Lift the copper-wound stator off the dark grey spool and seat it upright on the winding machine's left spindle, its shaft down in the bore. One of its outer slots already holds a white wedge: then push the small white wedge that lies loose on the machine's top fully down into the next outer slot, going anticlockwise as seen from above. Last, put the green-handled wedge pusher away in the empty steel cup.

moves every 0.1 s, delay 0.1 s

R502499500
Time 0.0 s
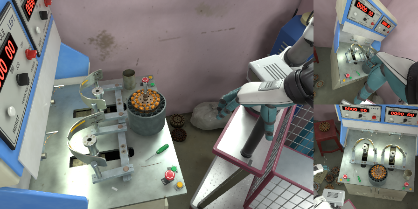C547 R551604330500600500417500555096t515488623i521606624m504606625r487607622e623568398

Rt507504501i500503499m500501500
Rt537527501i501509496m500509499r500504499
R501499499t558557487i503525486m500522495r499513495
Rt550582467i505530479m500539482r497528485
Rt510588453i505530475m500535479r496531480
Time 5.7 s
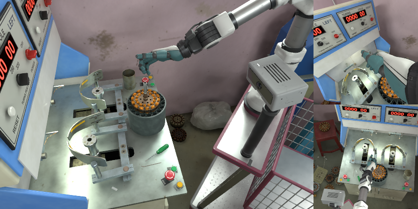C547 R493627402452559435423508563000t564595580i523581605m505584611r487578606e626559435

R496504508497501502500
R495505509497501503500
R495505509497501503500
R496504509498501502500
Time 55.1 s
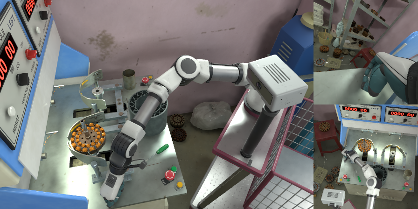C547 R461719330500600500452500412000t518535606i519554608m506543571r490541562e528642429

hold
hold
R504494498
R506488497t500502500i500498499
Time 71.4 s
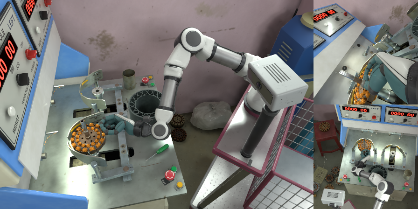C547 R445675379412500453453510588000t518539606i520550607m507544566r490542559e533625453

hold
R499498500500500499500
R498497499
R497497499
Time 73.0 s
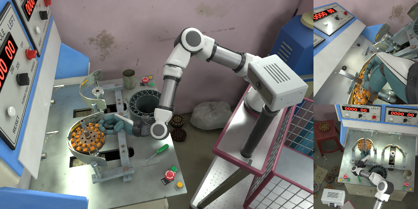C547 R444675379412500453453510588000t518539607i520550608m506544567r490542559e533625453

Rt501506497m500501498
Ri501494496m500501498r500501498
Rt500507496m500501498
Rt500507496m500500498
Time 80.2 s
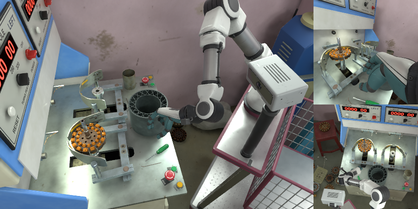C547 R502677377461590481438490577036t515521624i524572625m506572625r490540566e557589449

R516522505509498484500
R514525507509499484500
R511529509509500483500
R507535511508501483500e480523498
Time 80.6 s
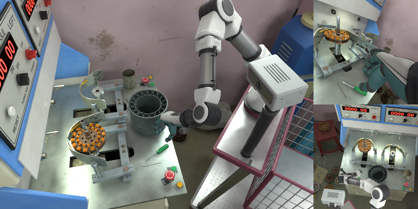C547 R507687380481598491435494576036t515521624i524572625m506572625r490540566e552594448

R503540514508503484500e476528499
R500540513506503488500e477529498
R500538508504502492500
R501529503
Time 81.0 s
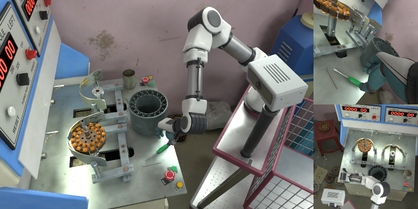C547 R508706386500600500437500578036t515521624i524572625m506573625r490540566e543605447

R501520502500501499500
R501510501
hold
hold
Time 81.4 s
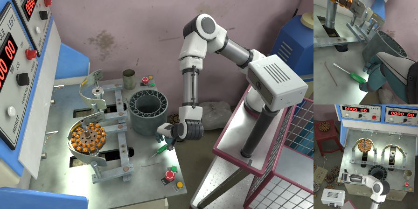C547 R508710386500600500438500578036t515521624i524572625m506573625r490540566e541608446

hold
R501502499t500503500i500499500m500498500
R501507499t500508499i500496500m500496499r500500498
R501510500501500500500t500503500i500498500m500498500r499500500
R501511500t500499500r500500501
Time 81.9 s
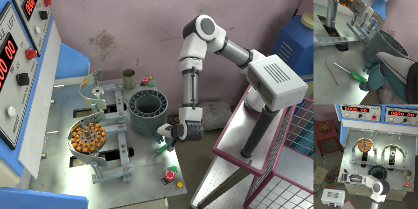C547 R508712386500600500437500578029t515526624i524570625m506570625r490540565e540610445

R500509500r500500501
R500507500
R501504500
hold
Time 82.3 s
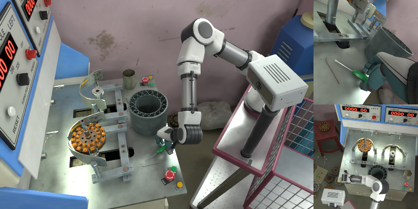C547 R508716386500600501438499578032t515523624i524570625m506570625r490540566e539612444

hold
Rt500505500i500495500m500495500
hold
Ri500495500m500495500
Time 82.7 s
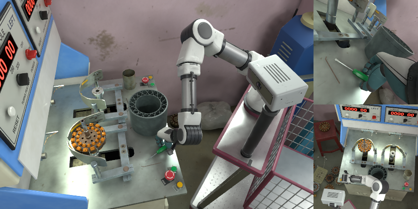C547 R508716386500600501437500578025t515526624i524567625m506567626r490540566e539612444

Rt500504500i500495500m500495500
Rt500504500i500495500m500495500
Rt500504500i500495500m500495500
Rt500504500i500495500m500494500
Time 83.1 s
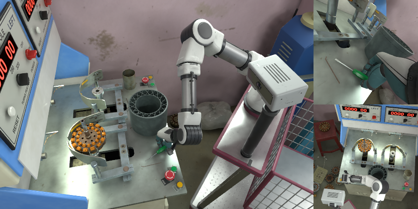C547 R508716386500600501437500578016t515530624i524561626m506561626r490540566e539612444

Rt500499500i500494500m500497500
Rt500505499i500498499m500498499
Rt501512497i499497498m500496497r500500497
Rt501517495i499496498m500495497
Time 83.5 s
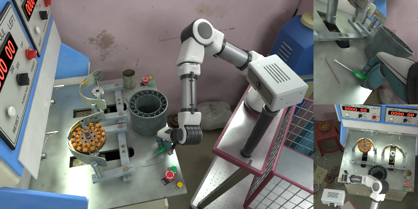C547 R508716386500600501437500578014t515530625i524559625m506559626r490540565e539612444

Ri499494498m500494497r500500497
Ri499492498m500493497r500500497
Rm500492497r500500497
Rr500500497
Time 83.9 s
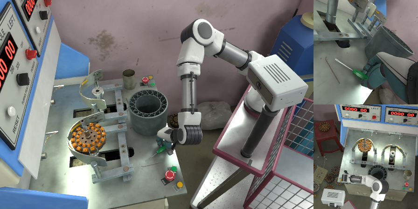C547 R508716386500600501437499578013t515532624i524559626m507560625r490540561e539612444

hold
Rm499492497r500501497
hold
hold
Rt502515496r500501498
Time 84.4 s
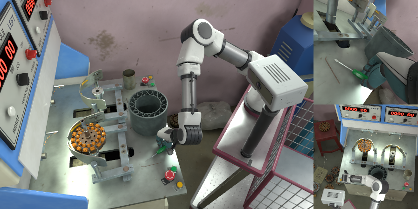C547 R508716386500600501437499578013t515532624i524559626m507559626r490541557e539612444

hold
hold
R501494500r500501499e500500504
R501487500
R501476500
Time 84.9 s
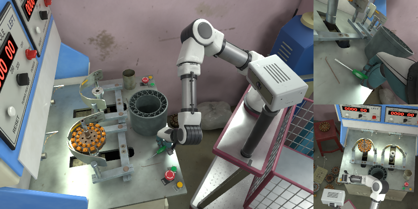C547 R508715386500600501437500578013t516532625i524559626m507559626r490542556e539611445

R500466500
R499459500501498500500e515478508
R498456499502495500500e516477508
R495461498504490501500e515480505
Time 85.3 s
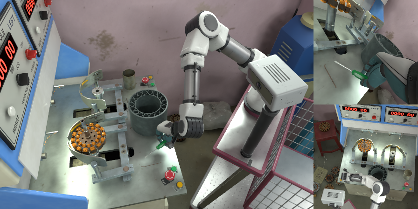C547 R508701386500600501436499577013t516531625i524559626m507559626r490543555e545602447

R492468497506485502500e513484502
R489474497508482502500
R488477498509482502500
R486477497510483502500
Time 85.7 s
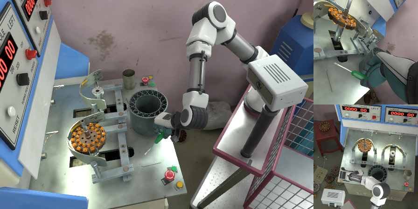C547 R504689386497599510421491561013t516531625i524559626m507559626r490543555e550596448

R484476496510483502500
R483475496511484503500
R482475496511484503500e506494498
R480475496512485503500e504495497
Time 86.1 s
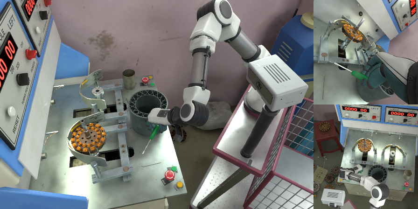C547 R497679385490597524410481539013t516531625i524559626m507559626r490543555e553592446

R479475496513485503500e504495495
R479475495514487504500e504496493
R478476495514488504500
R477476495515488503500
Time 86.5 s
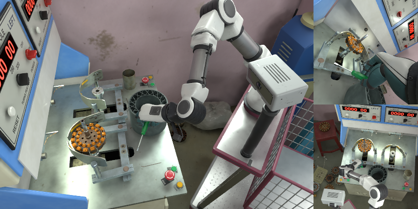C547 R487669384480590539405472515013t516531625i524559626m507559626r490543555e555591444

R476476496516489503500
R476476495517490503500
R476478495517491503500
R476479495518491503500
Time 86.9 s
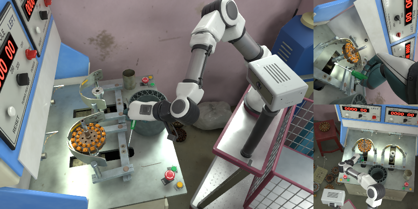C547 R476659382470578555405468493013t516531625i524559626m507559626r490543555e555590438

R477481495518492503500
R478482496519493502500
R479483496519494502500
R479484496519495501500e493509486
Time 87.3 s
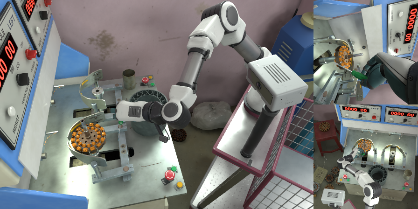C547 R466651381461560570408470475013t516531625i524559626m507559626r490543555e554592432

R480486496519496501500
R482489497519497501500
R484490497520497501500
R485492497519497500500
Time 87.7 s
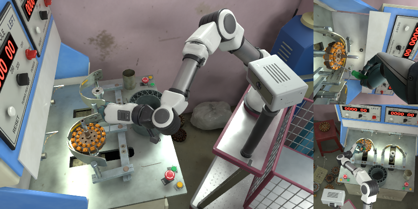C547 R457645380457539581410478463013t516531625i524559626m507559626r490543555e551596426

R486494498520497499500
R488495498519497499500
R490497498519498499500
R492504499517499499500
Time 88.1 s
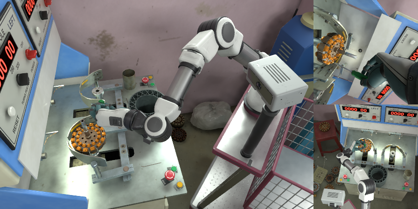C547 R451643380454516587411491455013t516531625i524559626m507559626r490543555e550599420

R495511499514499499500
R497513500508499499500e492511497
R500512499503499500500
R501507500
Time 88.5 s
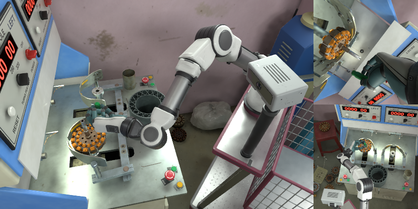C547 R448647379453502588412501453013t516531625i524559626m507559626r490543555e547604418

R502501500
hold
hold
hold
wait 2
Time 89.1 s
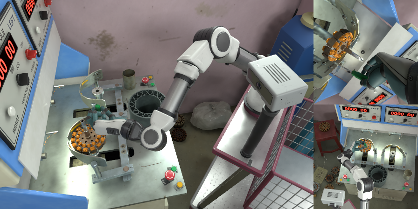C547 R448648379453502588412500453013t516531625i524559626m507559626r490543555e547604418

R502497501
hold
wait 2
R501498500499500499500
R501498499497500498500
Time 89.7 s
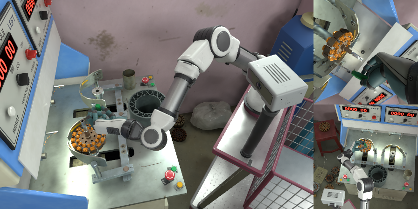C547 R448648379453503588412500453013t516531625i524559626m507559626r490543555e547603418

R500497499495500497500
R500496499493500496500i498492497m499494497
R500496500492500495500
R500497500492500496500
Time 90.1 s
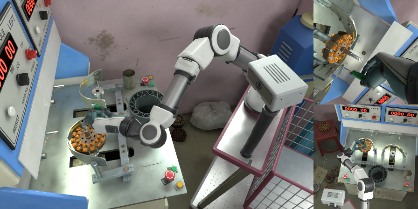C547 R448648379453513588412501453013t516531625i524559626m506559625r490543555e547602420

R500500500495499497500
R501502500497499498500
R501501500
hold
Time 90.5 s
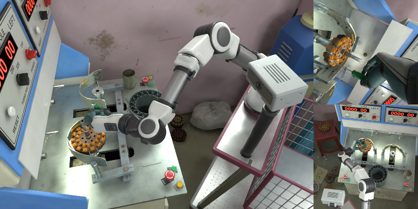C547 R447649379453519586412501452013t516531625i524559626m506559625r490543555e547602421

R501499500
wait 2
R502499500
R503501500
R503502501
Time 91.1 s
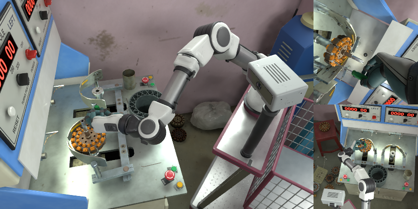C547 R448650379453519586412501452013t516531625i524559626m506559625r490543555e547602421

R502502501
R501502500
R501503500
R502503500
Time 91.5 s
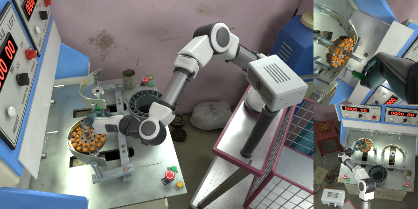C547 R448651379453519586412501452013t515531625i524559626m506559625r490543555e547603421

R502503500
R501503500
R501503500
hold
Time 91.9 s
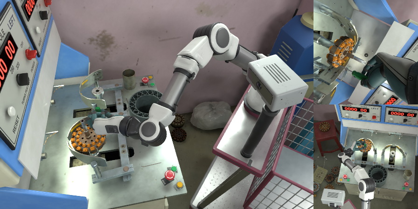C547 R448652379453519586412501452013t514531625i523559625m506559625r490543555e547603421

R502503500
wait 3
R501503500
R501504500
hold
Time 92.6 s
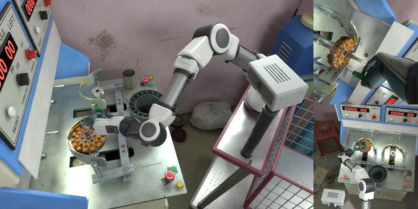C547 R448652379453519586412501452013t513531624i523559625m506559625r490543555e547603421

R501505501
R501505501t506516495m500495498
R501505500
R502505500
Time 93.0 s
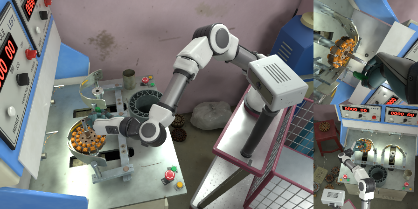C547 R448653379453519586412501452013t512532624i523559625m506559625r490543555e546603421

R502504500
hold
Rt508516495
R501503500
R501501500
R501498500
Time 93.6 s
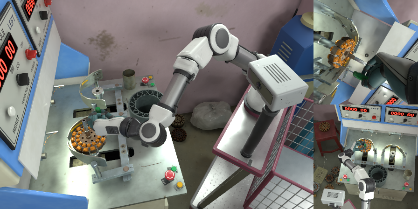C547 R448653379453519586412501452013t512532624i523559625m506559625r490543555e546603421

R501495500t509516495
R502493500
R502492501500497500500
R502493501500493500500
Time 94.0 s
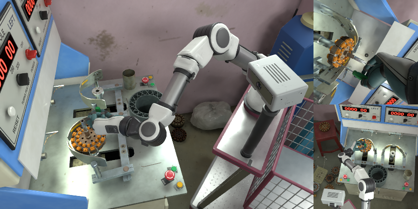C547 R448651379453519586412502452013t517532624i524561626m506559625r490543555e547602422

R503496502500489500500t502515495i498489496e504489520
R504498501499486500500
R503498502499483500500
R503498502500482499500
